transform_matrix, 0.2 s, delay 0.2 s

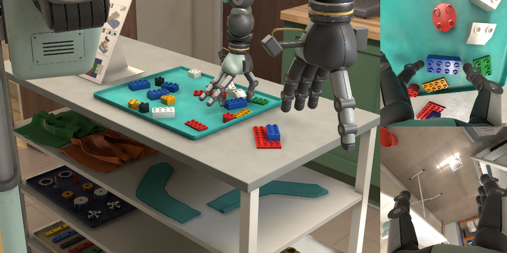R 383 -551 345, 0 0 -100, 0 100 0, 126, tips 0 -75 145, 23 74 147, 0 74 147, -23 74 147. L 586 322 28, -5 0 -100, 99 17 -4, 74, tips 0 47 145, 23 -102 130, 0 -45 147, -23 -101 130. Base. Camera -42 -1297 702, 26 88 -40, 96 -29 -1
right matrix: -1.000 0.001 -0.002 0.383 0.001 1.000 0.001 -0.551 0.002 0.001 -1.000 0.345; gripper: 0.126; thumb: 0.000 -0.075 0.145; index: 0.023 0.074 0.147; middle: 0.000 0.074 0.147; ring: -0.023 0.074 0.147
left matrix: -0.166 0.985 -0.045 0.586 0.986 0.166 0.001 0.322 0.009 -0.044 -0.999 0.028; gripper: 0.074; thumb: 0.000 0.047 0.145; index: 0.023 -0.102 0.130; middle: 0.000 -0.045 0.147; ring: -0.023 -0.101 0.130
base: 0.000 0.000 0.000

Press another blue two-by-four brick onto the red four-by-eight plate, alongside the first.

right matrix: -1.000 0.001 -0.003 0.383 0.001 1.000 0.002 -0.551 0.003 0.002 -1.000 0.345
left matrix: -0.166 0.985 -0.044 0.586 0.986 0.166 0.001 0.321 0.008 -0.044 -0.999 0.027; gripper: 0.057; thumb: 0.000 0.038 0.145; index: 0.023 -0.103 0.129; middle: 0.000 -0.035 0.147; ring: -0.023 -0.103 0.129
